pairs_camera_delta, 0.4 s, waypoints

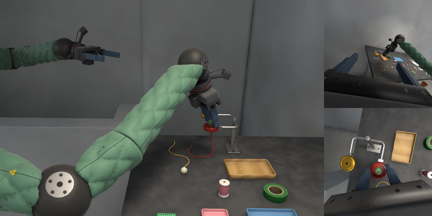R 161 39 980, 34 81 48, 38 35 -86, 43. L -203 -198 1178, 93 20 -30, -35 26 -90, 110. Camera 1358, 0 -93 -38

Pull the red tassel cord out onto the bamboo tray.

R: position x=+0 y=+0 z=+0 grip=-40 | L: position x=+0 y=+0 z=+0 rotation rx=+0.0 ry=+0.0 rz=+0.0
